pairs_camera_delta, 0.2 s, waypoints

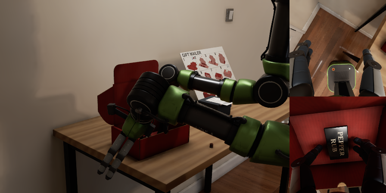R 25 150 1204, -6 93 37, 77 -19 60, 79, tips 0 -49 146, 12 48 147, -12 48 147. L -69 158 837, -44 81 38, 31 -26 91, 126, tips 0 76 146, 12 -74 147, -12 -74 147. Base. Camera 501, 1 -96 -27

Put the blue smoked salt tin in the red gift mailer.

R: position x=+1 y=-46 z=-13 rotation rx=+0.0 ry=+0.0 rz=-0.1 grip=+20 thumb thumb_x=+0 thumb_y=-10 thumb_z=+0 index index_x=+0 index_y=+10 index_z=+0 middle middle_x=+0 middle_y=+10 middle_z=+0 | L: position x=+0 y=+0 z=+0 thumb thumb_x=+0 thumb_y=+0 thumb_z=+0 index index_x=+0 index_y=+0 index_z=+0 | base forward=+0 left=+0 turn_left=+0.0
